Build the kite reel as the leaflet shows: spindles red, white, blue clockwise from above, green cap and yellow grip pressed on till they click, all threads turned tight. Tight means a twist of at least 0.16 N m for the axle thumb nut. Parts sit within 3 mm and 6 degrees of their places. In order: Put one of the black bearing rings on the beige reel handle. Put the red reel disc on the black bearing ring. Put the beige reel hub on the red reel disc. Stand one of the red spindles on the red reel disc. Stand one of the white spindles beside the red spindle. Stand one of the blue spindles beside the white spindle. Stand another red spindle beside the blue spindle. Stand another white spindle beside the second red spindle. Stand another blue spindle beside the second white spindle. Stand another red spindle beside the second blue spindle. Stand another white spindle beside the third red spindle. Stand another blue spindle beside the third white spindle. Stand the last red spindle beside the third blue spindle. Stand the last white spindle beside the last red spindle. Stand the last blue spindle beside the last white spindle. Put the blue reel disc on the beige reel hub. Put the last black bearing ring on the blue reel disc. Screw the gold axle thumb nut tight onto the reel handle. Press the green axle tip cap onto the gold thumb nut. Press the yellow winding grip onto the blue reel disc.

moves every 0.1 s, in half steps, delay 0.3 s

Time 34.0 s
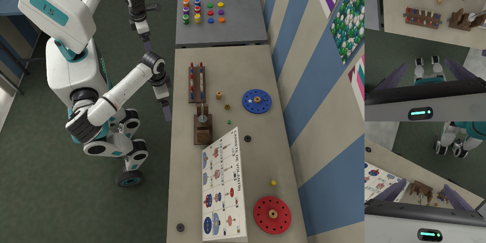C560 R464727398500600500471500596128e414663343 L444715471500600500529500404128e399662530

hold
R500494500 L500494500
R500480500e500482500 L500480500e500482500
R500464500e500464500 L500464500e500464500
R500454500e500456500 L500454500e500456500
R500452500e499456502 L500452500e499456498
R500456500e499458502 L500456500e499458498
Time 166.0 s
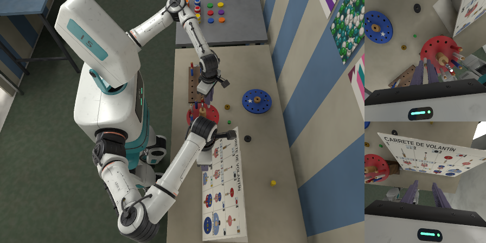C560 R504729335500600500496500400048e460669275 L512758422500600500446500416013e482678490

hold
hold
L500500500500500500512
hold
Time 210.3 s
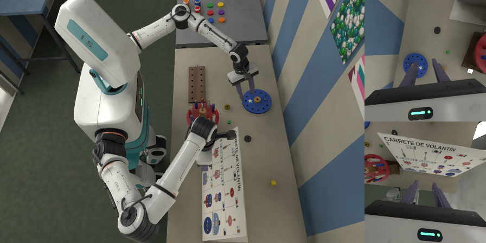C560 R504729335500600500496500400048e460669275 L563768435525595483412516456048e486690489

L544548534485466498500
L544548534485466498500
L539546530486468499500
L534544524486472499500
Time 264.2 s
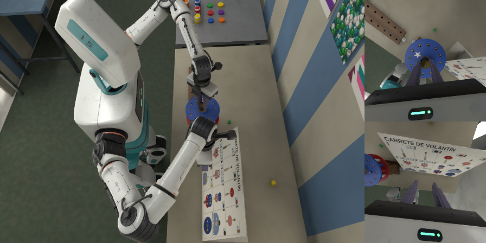C560 R504729335500600500496500400048e460669275 L504746409500600500571500429027e478658477

L500502500500602500500e512526512
L500502500500604500500
L500502500500604500500e511524510
L500502500500604500500
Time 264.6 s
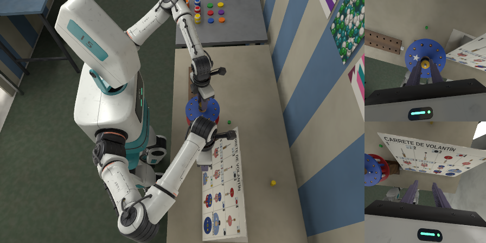C560 R504729335500600500496500400048e460669275 L504746409500600500523500403027e480663479

L498502501500604500500
L501500502500604500500e509524506
L501500502501604502500
L501500502500604500500e508520505
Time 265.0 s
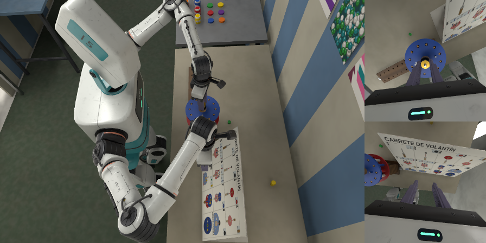C560 R504729335500600500496500400048e460669275 L504746409500600500447500415027e483668481

L498500501500604500500
L498500501500604500500
L500500500500604500500e507518500
L500500500502604499500
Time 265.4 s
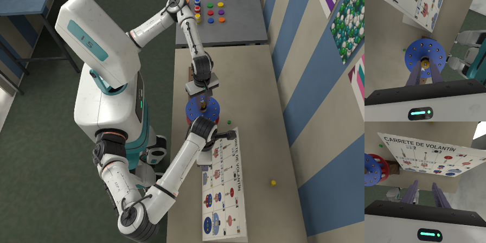C560 R504729335500600500496500400048e460669275 L504746409500600499403500477027e484673482

L500500500502604499500
L501500502500604500500e504516500
L501500502500604500500
L501500502502604499500
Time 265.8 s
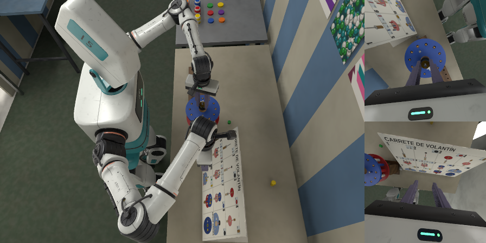C560 R504729335500600500496500400048e460669275 L504746409500600500415500553027e486678483

L501500502502604499500e505512497
L500500500502604499500
L500500500502604499500
L501500502502604499500e504516500
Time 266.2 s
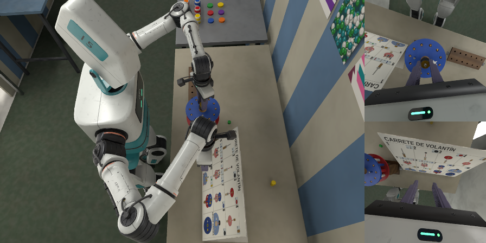C560 R504729335500600500496500400048e460669275 L504746409500600499478501598027e487681483

L501500502500604500500
L501500502500600500500e503512498
L500500500502582499500
L500500500502562499500
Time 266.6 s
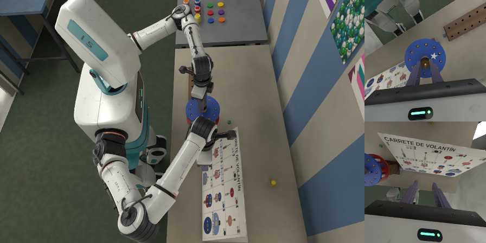C560 R504729335500600500496500400048e460669275 L504746409500600499553501584027e488685483

L500500500502534499500
L500500500500510500510
hold
L500500500502500499500
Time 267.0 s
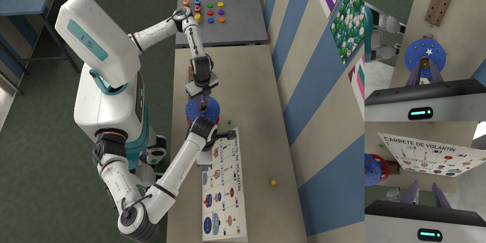C560 R504729335500600500496500400048e460669275 L504746409500600500590501543027e488687483

hold
L500500500500500500500
hold
hold
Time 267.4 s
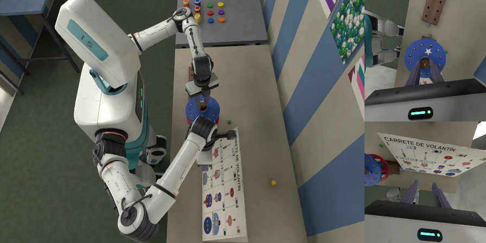C560 R504729335500600500496500400048e460669275 L504746409500600500591500542037e488687482

hold
L500500500500456500500e497488499
L500500500500414500500
L500500500500398500500
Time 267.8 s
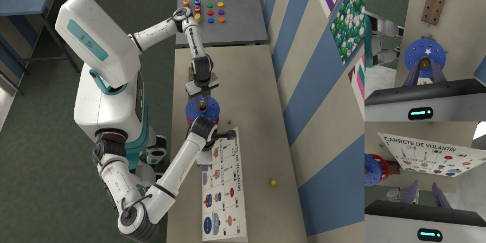C560 R504729335500600500496500400048e460669275 L504746409500600500591500542037e488687483

L500500500500398500500e497486499
L500500500500398500500
L500500500500396500500e494478501
L500500500500396500500
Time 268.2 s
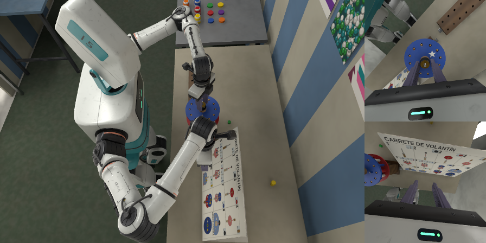C560 R504729335500600500496500400048e460669275 L504746409500600500542500591037e488684483

L500498500500398500500
L500500500500398500500
L500500500500396500500e494480499
L500500500500396500500
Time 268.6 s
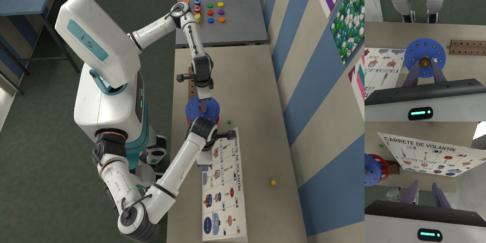C560 R504729335500600500496500400048e460669275 L504746409500600500466500594037e487680483

L500500500500398500500
L500500500500398500500e493480497
L500500500501398502500
L500500500500398500500e492478495
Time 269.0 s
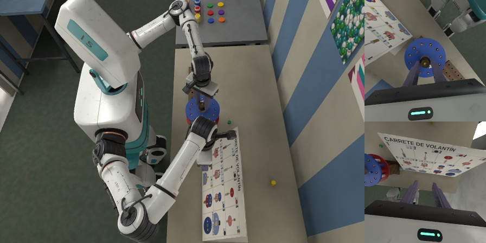C560 R504729335500600500496500400048e460669275 L504746409500600500409500543037e486677482

L500500500500398500500
L500498500500396500500e492476495
L500500500500396500500
L500500500500398500500e490476495
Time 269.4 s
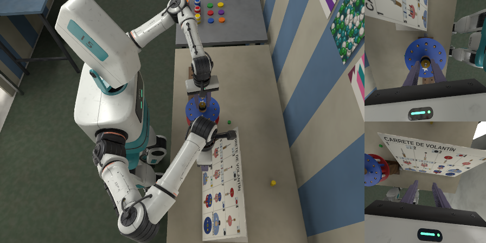C560 R504729335500600500496500400048e460669275 L504746410500600500406500467037e484672482

L498500501500398500500
L500498500500396500500
L500500500498398501500e490474492
L500500500498398501500
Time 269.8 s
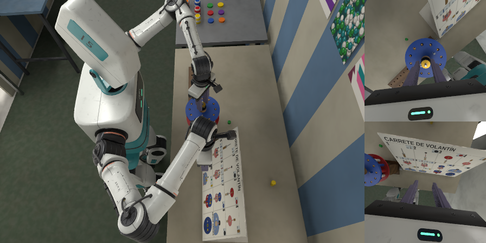C560 R504729335500600500496500400048e460669275 L504746410500600500456500410037e482667480

L500500500500398500500
L500500500500398500500e487472487
L499500498500404500500
L500498500500440500500
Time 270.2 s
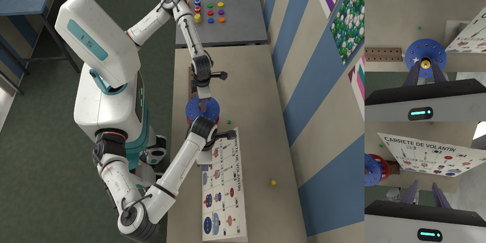C560 R504729335500600500496500400048e460669275 L504746410500600500532500405037e480662479

L500500500500478500500
hold
L500500500500502500480
hold
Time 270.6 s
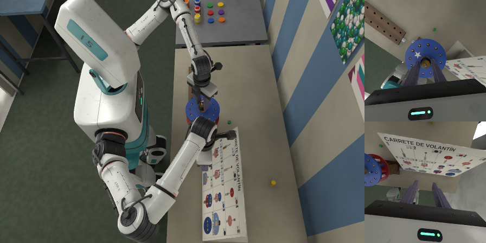C560 R504729335500600500496500400048e460669275 L504746410500600500572500430037e478658477

hold
hold
hold
hold
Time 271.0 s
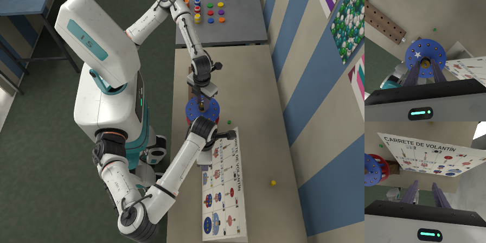C560 R504729335500600500496500400048e460669275 L504746410500600500571500430037e478658477

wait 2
L500502500500516500500
L500502500500536500500
L500502500500564500500e507516507
L500502500500588500500
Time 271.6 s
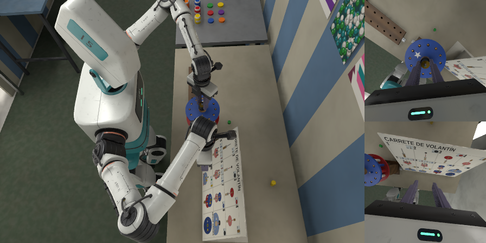C560 R504729335500600500496500400048e460669275 L504746410500600500570500429029e478658477

L500502500500600500500
L498502501500602500500e511524510
L498502501500602500500
L498502501500602500500
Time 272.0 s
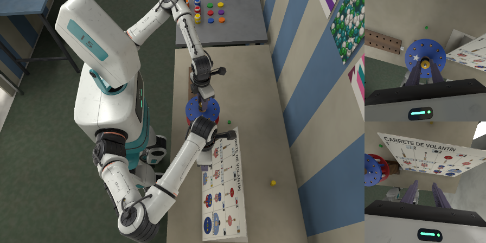C560 R504729335500600500496500400048e460669275 L504746409500600500524500403029e480663479

L499502503500602500500e509524506
L501502502501602502500
L501502502501602502500
L501502502500600500500e508520505
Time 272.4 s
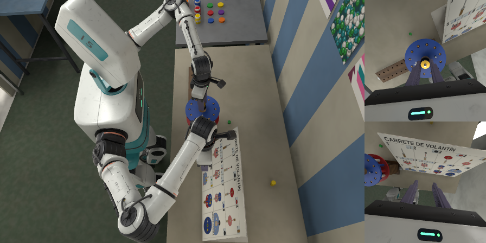C560 R504729335500600500496500400048e460669275 L504746409500600500449500414029e482668481

L499502503500600500500
L499502503500602500500
L501502502500602500500e507518503
L501502502500602500500
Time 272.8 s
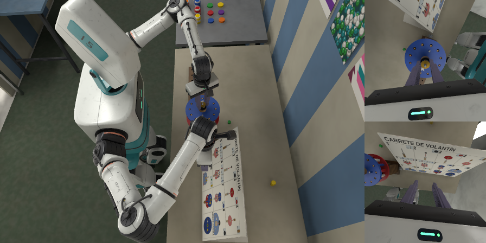C560 R504729335500600500496500400048e460669275 L504746409500600500404500473029e484673482

L500502500500602500500
L500502500500602500500e504516500
L501502502500602500500
L501502502500600500500
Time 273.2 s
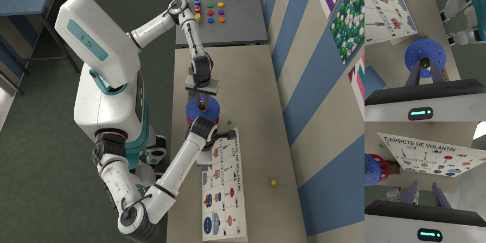C560 R504729335500600500496500400048e460669275 L504746409500600499412500548029e486678483

L501502502500600500500e505512497
L500502500502598499500
L500502500502576499500
L503502501501554502500
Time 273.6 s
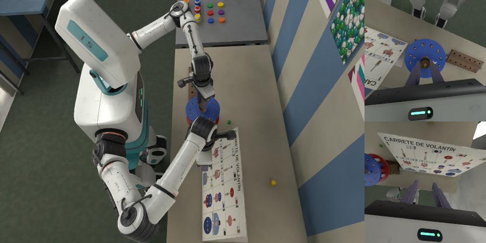C560 R504729335500600500496500400048e460669275 L504746410500600499470501595029e487681483

L503502501500544500500
L501502502500540500500
L501500502500540500500
L500500500502540499500
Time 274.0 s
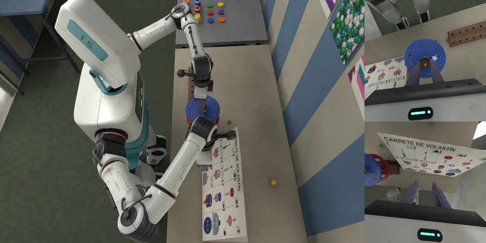C560 R504729335500600500496500400048e460669275 L504746409499600500522501597029e487684483

L500500500502540499500e501498497
L502500499500540500500
L502500499500542500500
L500500500500540500500
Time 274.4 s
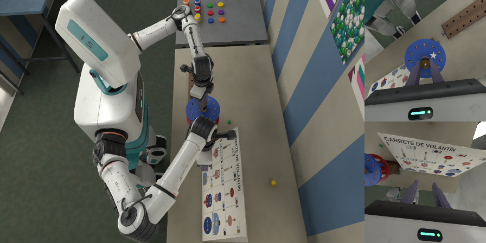C560 R504729335500600500496500400048e460669275 L504746409500600500551500586029e488685483

L500500500500530500500
L501500502500518500500
L501500502500512500500
L500500500500512500500
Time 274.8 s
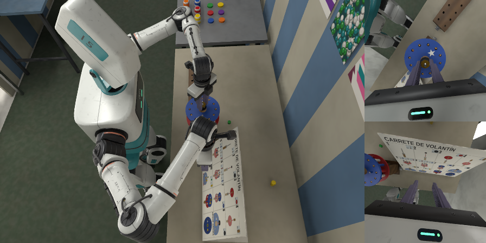C560 R504729335500600500496500400048e460669275 L504746409500600500574500568028e488686482

L500500500500514500500
L500502500500518500500
L501500502500526500500e500500500
L501500502500534500500
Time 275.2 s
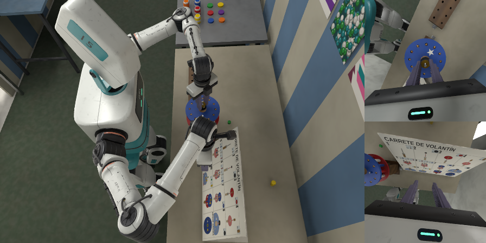C560 R504729335500600500496500400048e460669275 L504746409500600500580500560027e488687482

L501500502500524500500
hold
L500500500500500500500
L500500500500498500500
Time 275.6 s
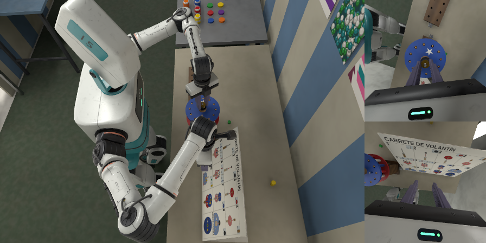C560 R504729335500600500496500400048e460669275 L504746409500600500590501544027e488687482

hold
hold
hold
L500500500500500500510
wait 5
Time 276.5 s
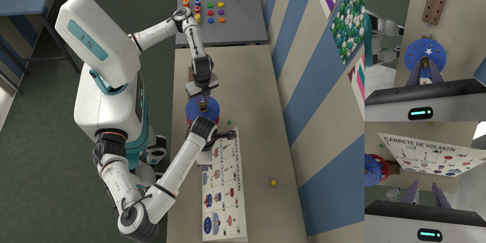C560 R504729335500600500496500400048e460669275 L504746409500600500590500543027e488687482

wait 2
L500486500
L501470502500498500500
L507456503499488503500
L517450504499476503500
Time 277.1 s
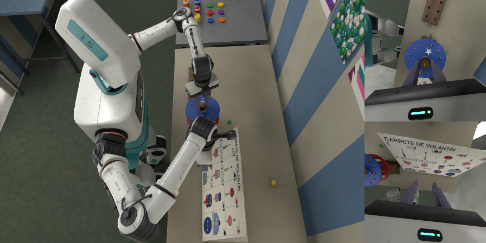C560 R504729335500600500496500400048e460669275 L504746409499600500590501543037e488687482

L539454509499468503500
L558468514500464504500
L570492518500462504500e503492486
L573516519500462504500e506504487
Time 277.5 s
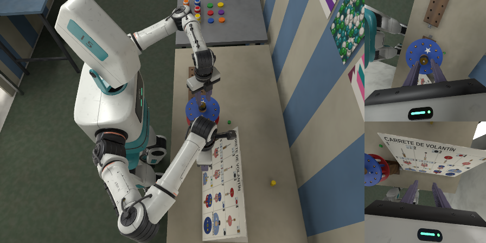C560 R504729335500600500496500400048e460669275 L507736410498600499584502554037e488682481

L567536517500464504500e509516488
L558552514502464503497
L551562513502462503500
L542570512502462503500
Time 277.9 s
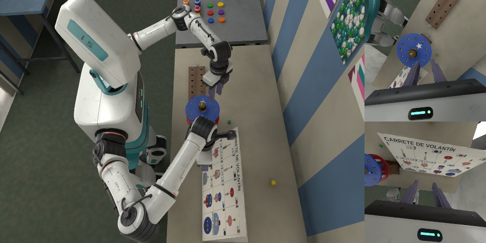C560 R504729335500600500496500400048e460669275 L522736414494600498565505576037e489683478

L536574508502462503500
L529574505502462503500
L525576506502462503500e505532492
L519578505502464503500e503532493
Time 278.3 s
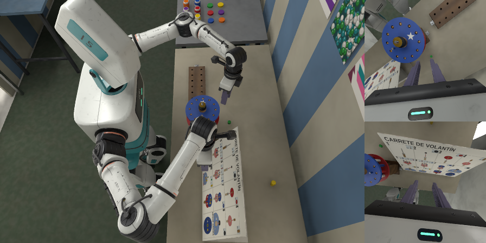C560 R504729335500600500496500400048e460669275 L532750416491600498541506591034e491691475

L515578505502464503500e503536493
L512580504503462505500
L510580501503462505500
L507580500505464504500
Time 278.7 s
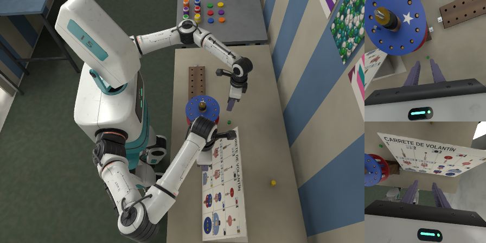C560 R504729335500600500496500400048e460670275 L537767417488599496514505599034e493699473

L504576502505466504500
L503568501504470502500
L502550499503478501500
L500532500501486502500e501512490
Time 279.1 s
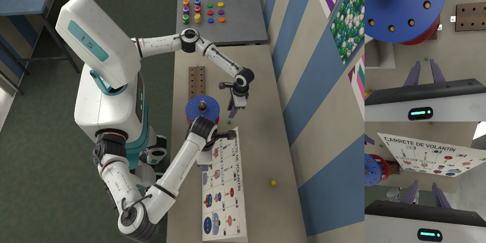C560 R504729335500600500496500400048e460670275 L539784418484599496485502599034e493709469

L500514500
L500504500
hold
hold
